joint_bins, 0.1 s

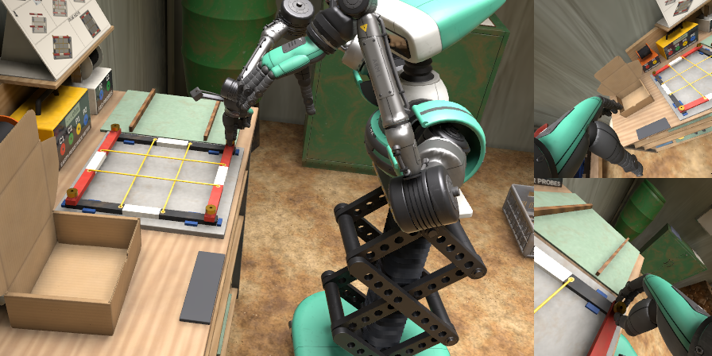R joints 120 27 -118 100 95 -105 161, 476 -163 920, 0 -1 -100, -9 -100 1, 16, tips 15 33 124, 24 63 125, 6 63 125, -10 42 56, -22 42 51. L joints 118 67 -49 103 88 -115 34, 414 324 1267, 0 0 -100, -100 0 0, 96, tips 15 12 123, 21 -106 124, 4 -106 125, -13 -107 122, -28 -104 102. Torso joints 217. Base. Camera 519 1203 1701, -10 -83 -55, -99 6 9

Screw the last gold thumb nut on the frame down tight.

128 128 128 128 128 128 128 0 128 128 128 128 128 128 128 128 128 128 128 128 128 128 128 128 128 128 128 128 128 128 255 128 128 128 128 128 128 128 128 128 128 128 128 128 128 128 128 128 128 128
